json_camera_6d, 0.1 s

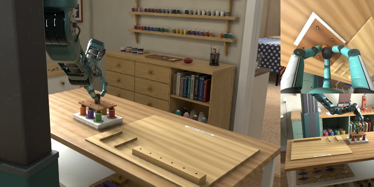R -206 9 1539, 20 93 31, 80 3 -61, 34, tips 0 -26 152, 21 12 152, -22 13 153. Base. Camera 1404, 2 -96 -27
{"arm": {"position": [-0.206, 0.009, 1.539], "rotation": [0.572, -0.366, 0.735, 0.796, 0.028, -0.605], "gripper": 0.034, "thumb": [0.000, -0.026, 0.152], "index": [0.021, 0.012, 0.152], "middle": [-0.022, 0.013, 0.153]}, "base": [0.000, 0.000, 0.000]}

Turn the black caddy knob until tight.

{"arm": {"position": [-0.205, 0.009, 1.539], "rotation": [0.184, -0.415, 0.891, 0.969, -0.076, -0.235], "gripper": 0.034, "thumb": [0.000, -0.025, 0.152], "index": [0.021, 0.012, 0.152], "middle": [-0.022, 0.013, 0.153]}, "base": [0.000, 0.000, 0.000]}
